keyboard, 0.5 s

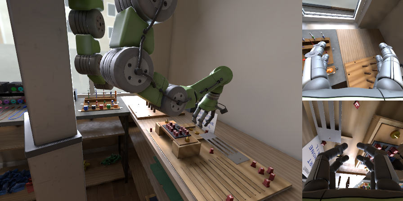R 271 296 664, -12 97 20, -82 1 -57, 21, tips 18 -19 147, 18 18 147, -18 18 146, -18 -18 146. L -211 74 1230, 10 62 78, 96 -26 8, 126, tips 18 74 147, 18 -74 147, -18 -74 147, -18 74 147. Base. Camera 425, 1 27 96, 100 -5 0

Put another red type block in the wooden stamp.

R> d102 s106 i2 q18 j3 L> r1 s1
